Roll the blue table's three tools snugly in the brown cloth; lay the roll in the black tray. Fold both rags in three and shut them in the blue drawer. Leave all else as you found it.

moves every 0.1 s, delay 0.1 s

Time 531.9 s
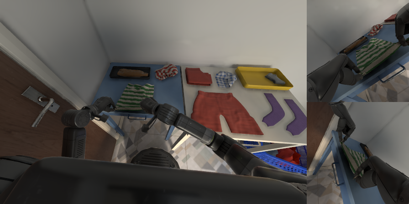C557 R489634321487597521435476572000t511543622i518550623m506545563r490543556l478541551e581620267 L442634325518596521484524404000t515462625i517449626m506455563r490457556l478458551e423628223 E505555

L500499500
hold
R501500502
hold
R501500502
hold
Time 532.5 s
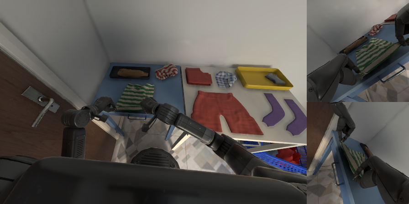C557 R489634321487597521435476572000t511543622i518550623m506545563r490543556l478541551e581620267 L442634325518596521484524404000t515462625i517449626m506455563r490457556l478458551e423628223 E505555

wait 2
R501503499499500500500 L501503500499500500500
R501507498498500500500 L502507499498500500500
R501509497497500500500 L502510499
R501508498 L502508499498500501500
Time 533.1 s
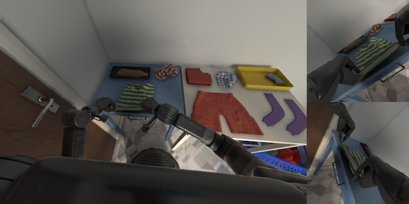C557 R489636321487597520435477572000t511543622i518550623m506545563r490543556l478541551e581620267 L442636325518596520484523404000t515462625i517449626m506455563r490457556l478458551e423628223 E505555

R501503503497501501500 L501503503497500501500
R502498508496501501500 L501498508496500501500e501503517
R502494512496502501500 L501495512496500501500
R502494512496502501500 L502495513496500501500
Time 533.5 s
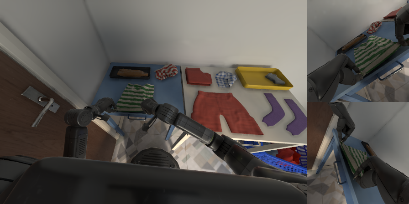C557 R489637321487598516435479573000t511543622i518550623m506545563r490543556l478541551e580620267 L442637326517597517483519403000t515462625i517449626m506455563r490457556l478458551e423629225 E505555

R501494512496502501500 L502494512497500501500
R501495512496501501500 L501494511497500500500
R502496512496501501500 L501495512496500501500
R502497513495501501500 L501496514495500501500
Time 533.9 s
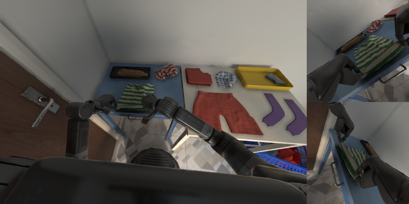C557 R490636326486598511437482576000t511543622i518550623m506545563r490543556l478541551e579619270 L442636330516598512483515403000t515462625i517449626m506455563r490457556l478458551e423629233 E505555

R502497514494502501500 L502497514495500501500
R502497514494502501500 L502498514495500501500
R502498514494502501500 L502497513495499501500
R502498514495501501500 L502497513495500501500
